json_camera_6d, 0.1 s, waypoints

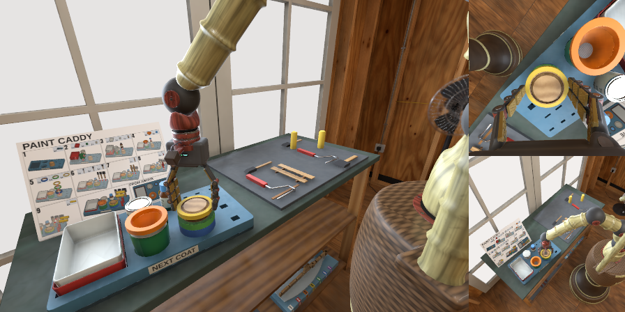R -106 127 563, 4 93 37, -99 -2 15, 95. Base. Camera 1278, -4 -93 -38
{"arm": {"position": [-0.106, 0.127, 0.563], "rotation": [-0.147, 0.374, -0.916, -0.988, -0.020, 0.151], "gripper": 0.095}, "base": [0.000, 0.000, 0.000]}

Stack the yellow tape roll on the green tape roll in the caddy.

{"arm": {"position": [-0.105, 0.137, 0.568], "rotation": [-0.147, 0.374, -0.916, -0.988, -0.021, 0.150], "gripper": 0.093}, "base": [0.000, 0.000, 0.000]}
